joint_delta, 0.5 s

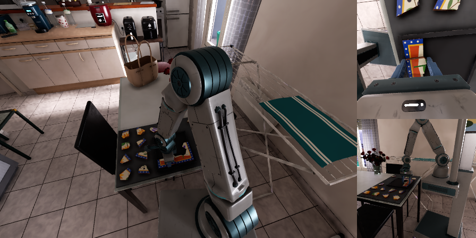R joints -26 27 9 138 -15 16 -53, 336 191 801, 0 1 -100, 98 22 0, 55. Torso joints 479. Base. Camera 3 147 1489, 67 -3 -74, -4 -100 0

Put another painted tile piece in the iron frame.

R494504496502498494505510 B500500500
